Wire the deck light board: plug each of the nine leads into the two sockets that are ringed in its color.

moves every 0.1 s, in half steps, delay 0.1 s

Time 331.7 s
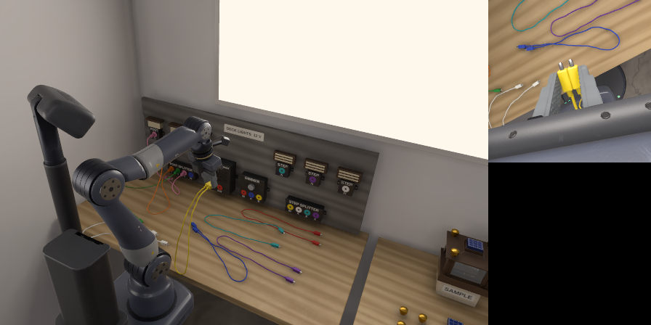C530 R477681507519597516562501422025e410628437

R578568442498564500500
R580572446498554498500
R581574450498546500500
R580574452500542500500
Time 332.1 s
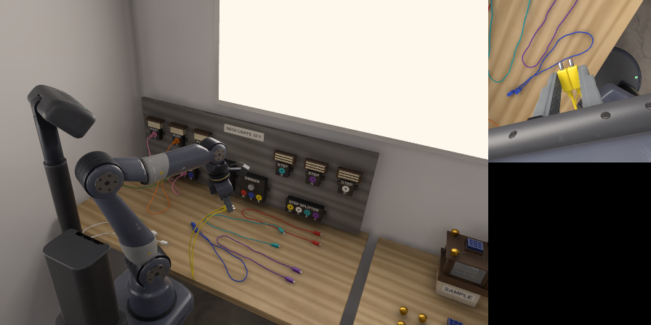C530 R493696494524597505520500402025e412625446

R582574455500540500500
R580574454498538500500
R580574454498538500500
R579574456500536498500
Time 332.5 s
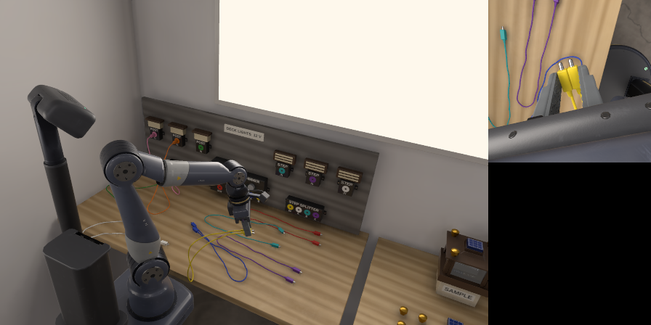C530 R510712484523597498490500401025e427623456

R579578456500532498500
R577580458498528500500
R574582461498522500500
R574586463500516500500
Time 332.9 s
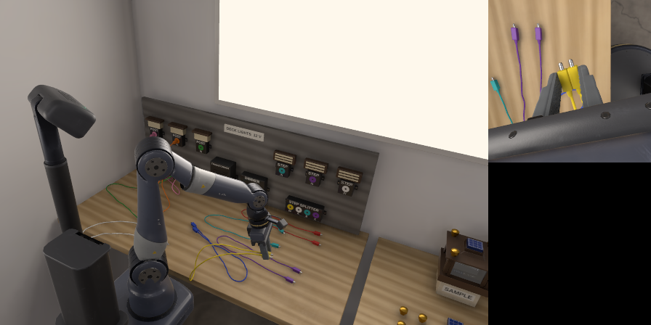C530 R526729475522597492466500406025e449626462

R572586463500514498500
R570586462500512498500
R569584464500510500500
R565578467498508500500
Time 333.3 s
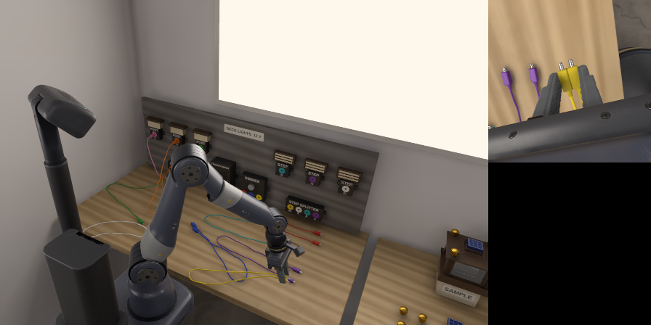C530 R541747467522597490456501410025e471634463

R551564474498506500500
R534548483
R518534492
R506526499
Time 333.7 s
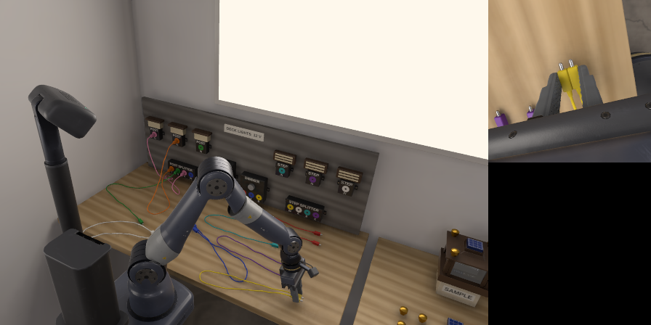C530 R551759461521597488452500412025e482641462

R500516502
R500508500
R500504500
hold
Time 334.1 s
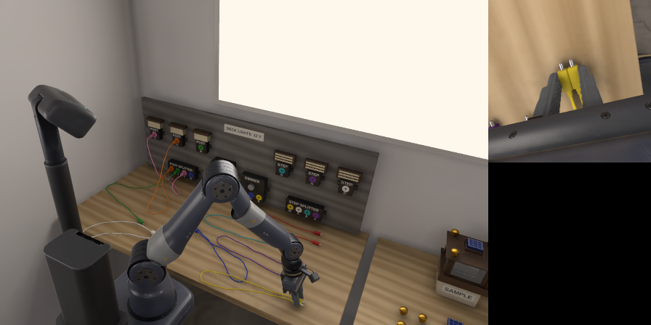C530 R551763461521597488453500412025e484642462

hold
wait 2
R498500502
hold
hold
